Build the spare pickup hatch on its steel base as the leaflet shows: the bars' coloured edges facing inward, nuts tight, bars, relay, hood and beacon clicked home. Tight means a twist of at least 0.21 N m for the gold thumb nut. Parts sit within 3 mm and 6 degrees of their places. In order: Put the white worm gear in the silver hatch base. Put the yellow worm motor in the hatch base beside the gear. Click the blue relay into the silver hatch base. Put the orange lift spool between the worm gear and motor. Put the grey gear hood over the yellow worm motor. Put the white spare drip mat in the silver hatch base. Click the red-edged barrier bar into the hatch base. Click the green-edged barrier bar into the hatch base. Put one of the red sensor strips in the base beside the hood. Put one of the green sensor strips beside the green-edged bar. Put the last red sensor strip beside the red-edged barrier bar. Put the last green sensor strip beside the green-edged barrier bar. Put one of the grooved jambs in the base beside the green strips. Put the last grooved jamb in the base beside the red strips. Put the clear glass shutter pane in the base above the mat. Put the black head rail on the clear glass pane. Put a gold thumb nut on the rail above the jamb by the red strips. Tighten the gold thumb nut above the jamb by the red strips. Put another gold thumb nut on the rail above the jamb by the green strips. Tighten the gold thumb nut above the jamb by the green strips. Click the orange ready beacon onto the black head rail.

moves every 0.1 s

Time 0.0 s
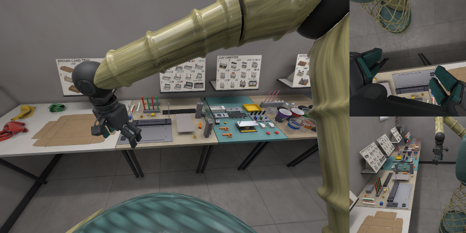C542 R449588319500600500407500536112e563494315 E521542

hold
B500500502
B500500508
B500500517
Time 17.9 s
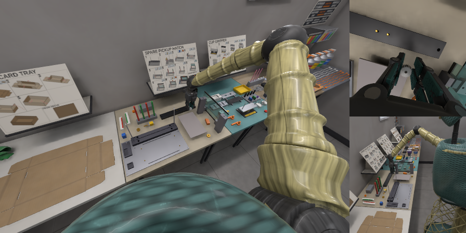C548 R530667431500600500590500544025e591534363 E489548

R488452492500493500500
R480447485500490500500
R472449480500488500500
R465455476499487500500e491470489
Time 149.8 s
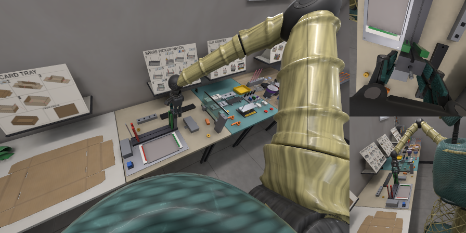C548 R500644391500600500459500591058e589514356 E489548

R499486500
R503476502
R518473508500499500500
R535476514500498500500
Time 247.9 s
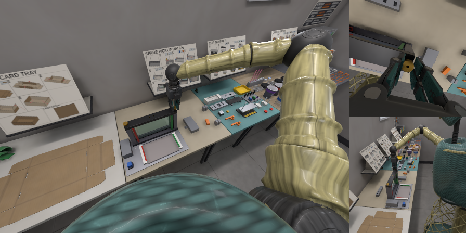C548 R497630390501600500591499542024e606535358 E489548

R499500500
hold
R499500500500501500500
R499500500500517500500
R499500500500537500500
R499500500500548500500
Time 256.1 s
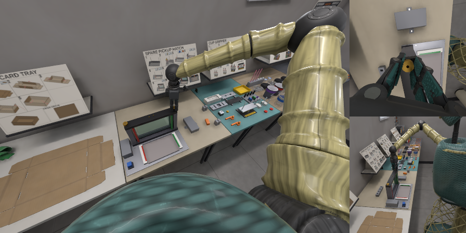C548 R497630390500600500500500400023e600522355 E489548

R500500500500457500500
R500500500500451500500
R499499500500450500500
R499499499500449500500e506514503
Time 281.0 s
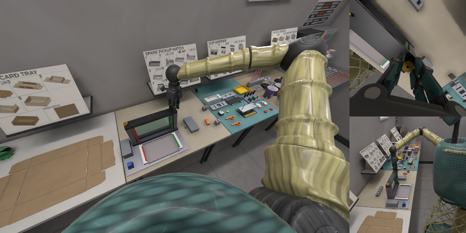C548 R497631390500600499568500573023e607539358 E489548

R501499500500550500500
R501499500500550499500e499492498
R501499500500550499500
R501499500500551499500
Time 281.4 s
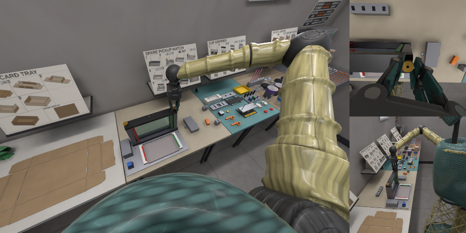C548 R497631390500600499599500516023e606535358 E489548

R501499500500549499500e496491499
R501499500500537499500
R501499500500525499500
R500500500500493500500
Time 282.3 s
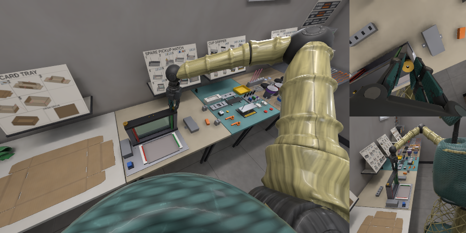C548 R497631390500600499593500464023e605533358 E489548

hold
hold
hold
R502495500
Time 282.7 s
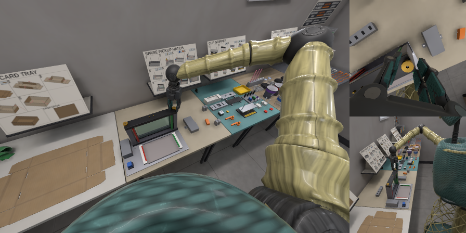C548 R497631390500600499593500464040e605533358 E489548

R508483501500499500500
R521476503500497500500
R542484507500494500500e538503480
R558497511500492500503e548513475
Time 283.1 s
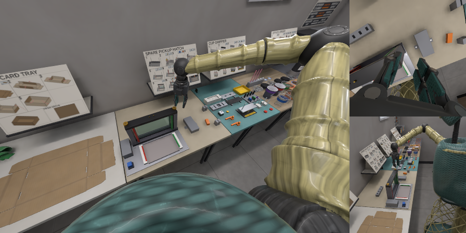C548 R511624393500600499596500471040e615532352 E489548

R565506513500491500500e550517472
R564511513500490500500
R561516512501489499500
R558523511501489499500
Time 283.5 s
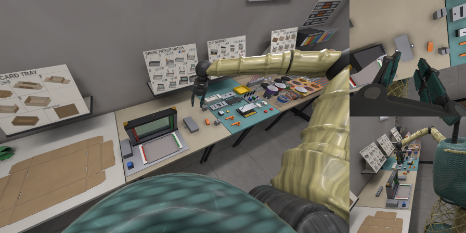C548 R539630398500600500599500486043e636540339 E489548

R554531511500489499500
R550540510500489499500
R542548509501489500500e519527487
R533554507501489500500e513527493
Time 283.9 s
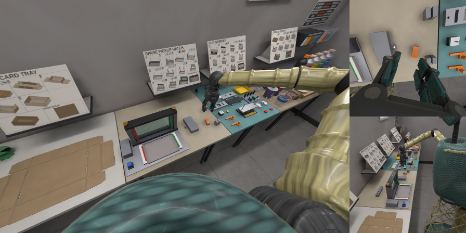C548 R560649402499600499600501503043e647550331 E489548

R523559504501490499500e504523501
R514558503501492499500e498521507
R506548502501495500500e496517508
R502533501501497500500
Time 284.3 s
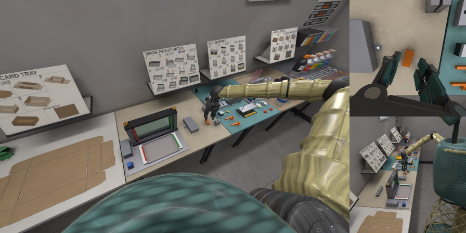C548 R566672403500600500599500514043e647560333 E489548

R500516499
R498504499
hold
hold
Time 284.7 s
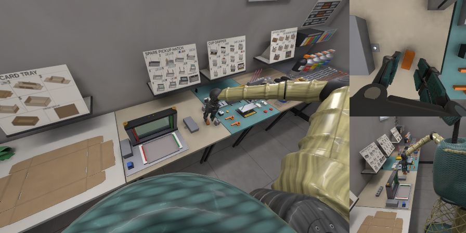C548 R566675403500600500599500514043e646561334 E489548

hold
hold
R499499500
hold
R499499500
R499499500
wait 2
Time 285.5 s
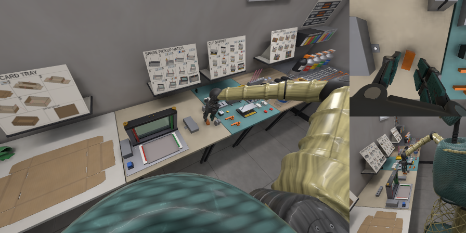C548 R566675403500600500599500514043e646561334 E489548

R499507500
R500517500500499500500
R500522500
R500521499
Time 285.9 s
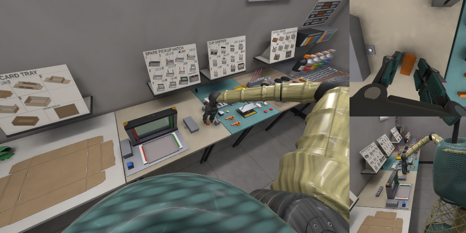C548 R566681404500600500599500515043e645563336 E489548

R499513499
hold
hold
R500499499500500500471
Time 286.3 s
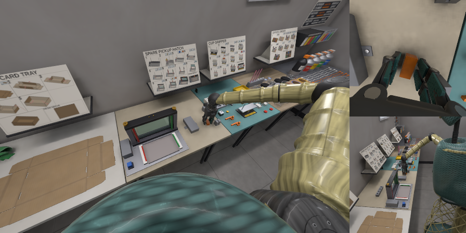C548 R566684403500600500599500515043e644564337 E489548

hold
hold
hold
hold
hold
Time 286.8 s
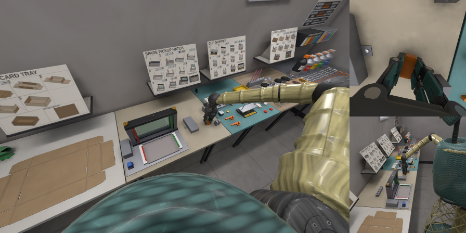C548 R566684403500600500599500515025e644564337 E489548

R499497500
R499490500
R499484500
R500483499
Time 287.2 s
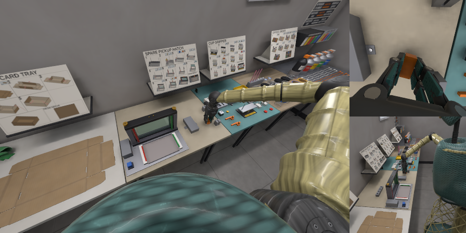C548 R566680403500600500599500515025e645563336 E489548

R500485500
R499492500
R499497500
hold
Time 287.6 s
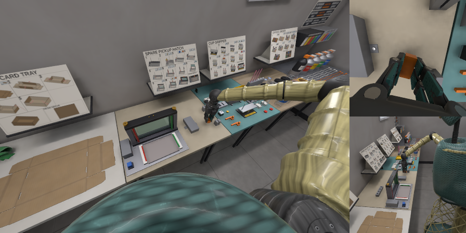C548 R566677403500600500599500515025e645561335 E489548

hold
hold
R498482498500495500500
R495463496500490500500
R489449490500484500500e508486488
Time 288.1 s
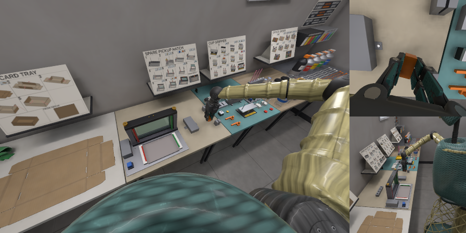C548 R565669403500600500597500523025e647558332 E489548

R481443484500479500500e505484490
R472445477499476500500e500482495
R464451472499474499500e495481501
R457459469499471499500e490482507
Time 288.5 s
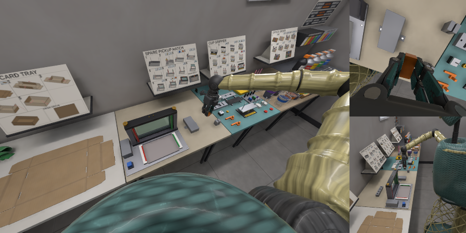C548 R554645394500600501584500555025e648550330 E489548

R452465467499470500500
R449472467499469500500
R445476469499468500500
R441481473499469500500
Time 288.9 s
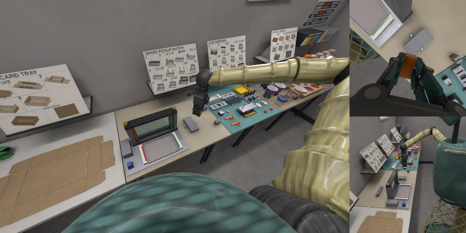C548 R532632380500600500550500587025e639541337 E489548

R437484478499469501500e457484532
R435488484499469501500e451488534
R434491488499469501500e446489534
R433493494500471501500e442491533
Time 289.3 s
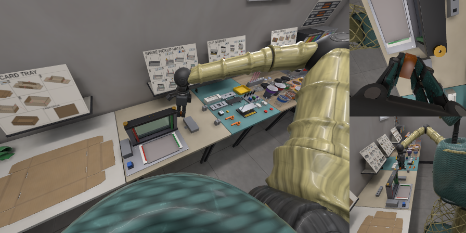C548 R504626373500600499505501600025e617535352 E489548

R432494499500473501500e439494531
R432497502500475501500e438499528
R434499505500478501500e441501524
R446500505500483501500e450503518
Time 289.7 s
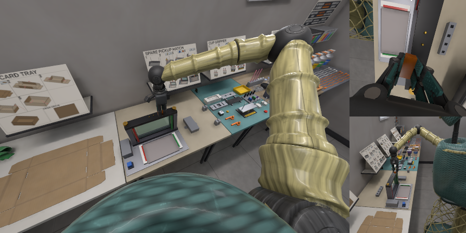C548 R476624374500600499468501595025e590533364 E489548

R461501504501489501500
R479501502501494501500
R493500501500498501500
hold
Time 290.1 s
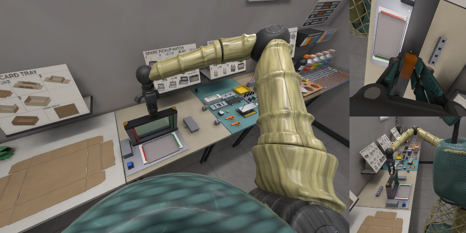C548 R465624375500600500458500591025e580534367 E489548

hold
hold
R499500499
hold
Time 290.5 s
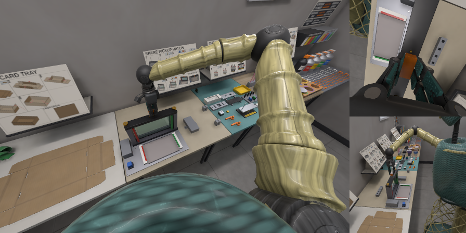C548 R465625375499600499458500591025e580534367 E489548

R500501499
hold
R500500499
hold
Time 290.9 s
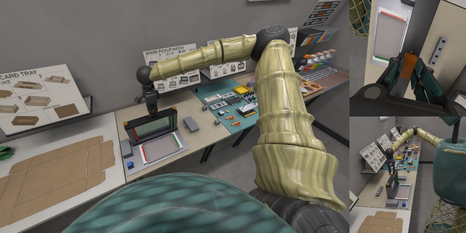C548 R465625374499600499458500591025e580534367 E489548

hold
R499500500
R497501499500500501500
R496501498
R496501498
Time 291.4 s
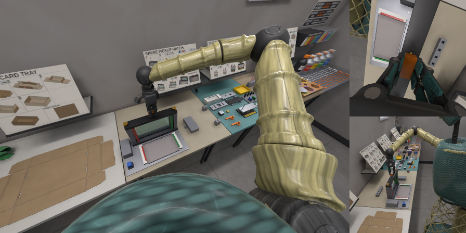C548 R464625374498600499458500591025e580534367 E489548

R496501498
R496501498
R496501498
R496501498
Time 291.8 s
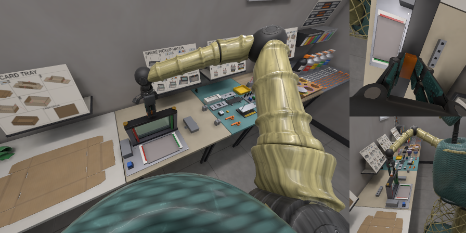C548 R462626373498600499458500591025e578534368 E489548

R497502498
R498504499
R499505500
R500505500
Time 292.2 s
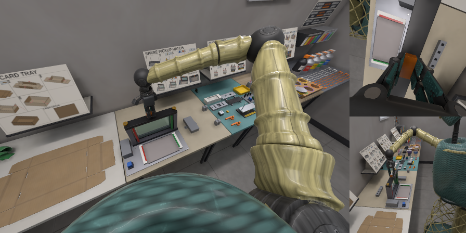C548 R461627373498600499458500591025e577535368 E489548

R500505499
R500506499
R500506499
R500505499
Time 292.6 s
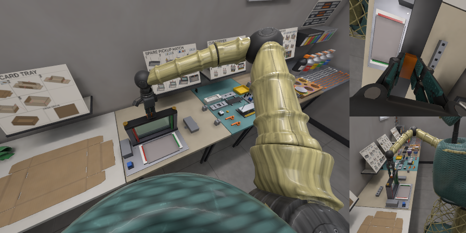C548 R461629373499600500458500591025e576536368 E489548

R500505499
R500505499
R500500500
hold
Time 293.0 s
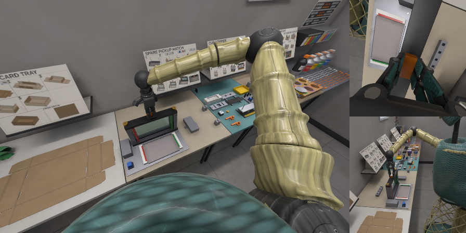C548 R461629373499600499458500591025e576536368 E489548

hold
R500500499
hold
hold
R499502499
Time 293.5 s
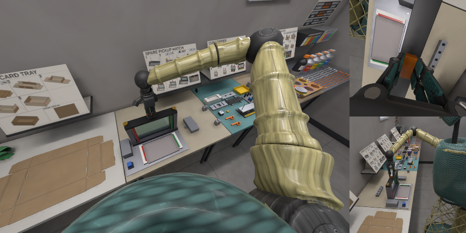C548 R461629373499600499458500591025e576536368 E489548

R499504499500501500500
R500507499
R500509499
R500510499
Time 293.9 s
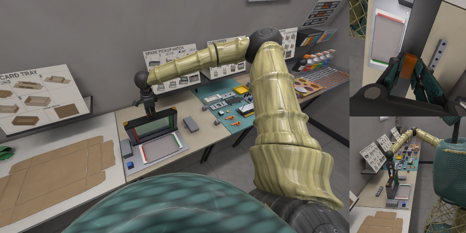C548 R461630374499600500459500591025e576536369 E489548

R500510498499500501500
hold
hold
R500505499
R500501499499500501510
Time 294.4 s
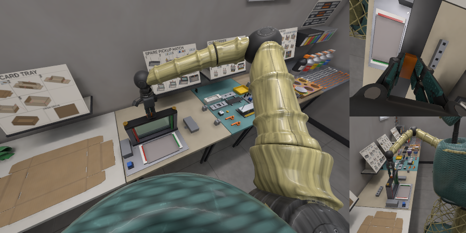C548 R461630373500600499459500591025e575536369 E489548

R500500499499500501509
hold
hold
R500497500
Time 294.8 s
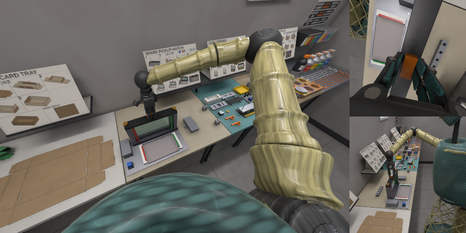C548 R461630373499600499459501591034e576536368 E489548

R500486500
R502472499
R509458497
R518451494
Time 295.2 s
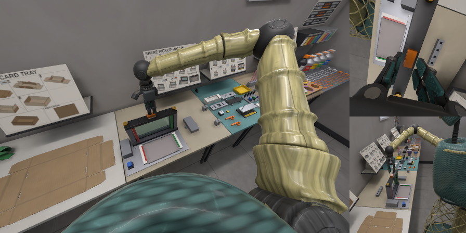C548 R464616372499600499458501591034e580530366 E489548

R533458490
R544470487
R541485488
R531496491e531503489
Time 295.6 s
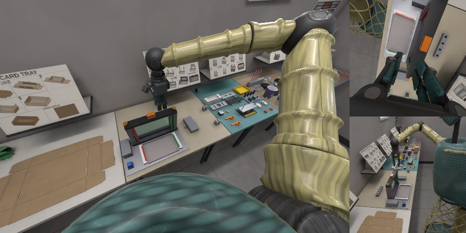C548 R480605367498600499458500591034e596524358 E489548

R516501496e517505495
R504501499
hold
hold
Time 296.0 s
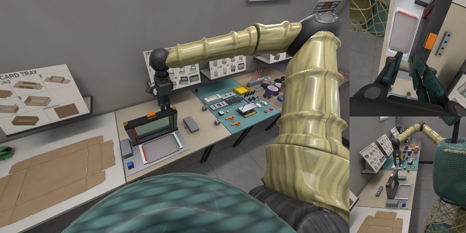C548 R484605367499600499458501591034e602525356 E489548

hold
hold
R500500500
R500500501
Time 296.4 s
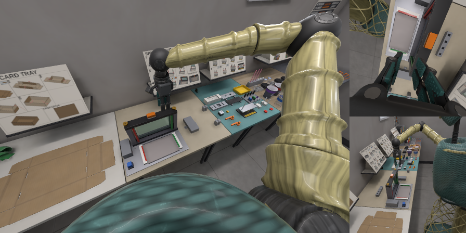C548 R484605367499600498459501591034e601525356 E489548

hold
hold
hold
hold
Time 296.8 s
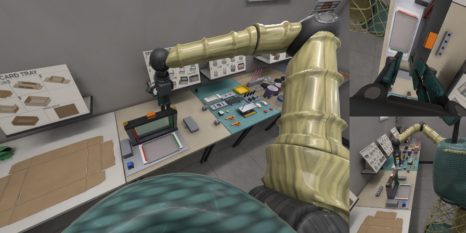C548 R484605367499600498459501591034e601525356 E489548

hold
hold
hold
hold
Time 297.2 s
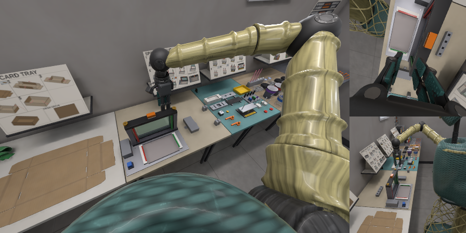C548 R484605367499600498459501591034e601525356 E489548

done
